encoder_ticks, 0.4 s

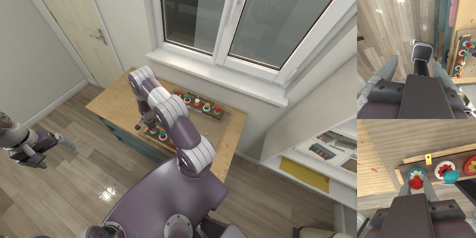R joints 4 56 16 96 0 11 69, 445 -217 90, 1 0 -100, -96 -29 -1, 34. L joints -2 5 19 100 0 56 2, 415 177 412, 0 0 -100, 0 -100 0, 94. Torso joints 826. Base. Head -43 57. Camera -6 -48 908, 40 -37 -84, -68 -73 0
2095,2691,2227,3141,2046,2176,2837,34,2027,2105,2259,3190,2048,2686,2069,94,826,0,0,2048,1562,2700

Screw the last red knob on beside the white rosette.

2096,2688,2235,3133,2054,2178,3349,28,2027,2106,2259,3189,2048,2686,2069,94,826,0,0,2048,1563,2700
